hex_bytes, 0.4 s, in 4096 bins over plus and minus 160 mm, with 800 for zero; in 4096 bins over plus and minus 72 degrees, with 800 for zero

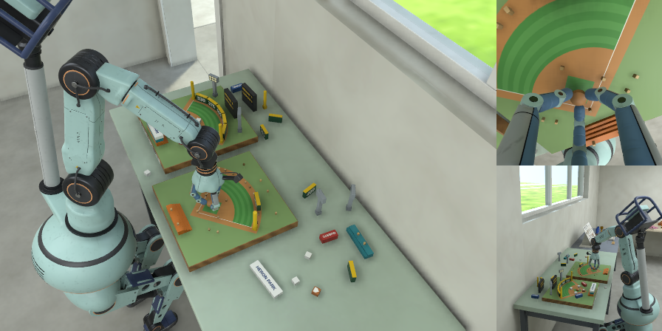R -127 1096 853, 0 100 -1, -55 0 -83, 23, tips 0 -20 146, 16 10 145, -16 10 145. Base. Camera 1154, -1 74 68, 100 1 0

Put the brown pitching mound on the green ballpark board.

8087EA84E80C7F8800F238008008007F48057FD8188067F3800800800
